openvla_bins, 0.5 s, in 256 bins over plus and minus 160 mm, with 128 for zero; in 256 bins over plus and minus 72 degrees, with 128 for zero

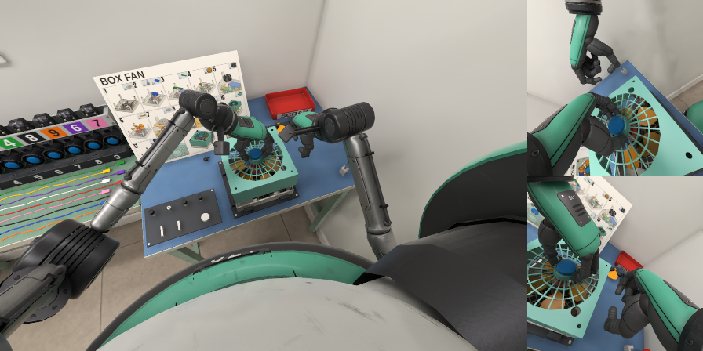R 96 -83 562, -3 49 87, -26 -85 46, 13, tips 17 26 106, 18 65 107, 6 43 74, -10 40 66, -21 39 59. L -26 -60 579, 0 50 87, -94 29 -17, 37, tips 16 -23 124, 25 -75 125, 6 -76 125, -10 -40 60, -21 -40 54. Base. Head -15 59. Camera 1421, 0 -50 -86

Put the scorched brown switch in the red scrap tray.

128 128 128 128 128 128 37 128 129 128 128 128 128 128 128 128 128 128 128 128 128 128 99 123 75 128 129 128 59 128 127 127 128 128 128 128 128 128 128 127 126 128 127 126 128 128 128 128 128
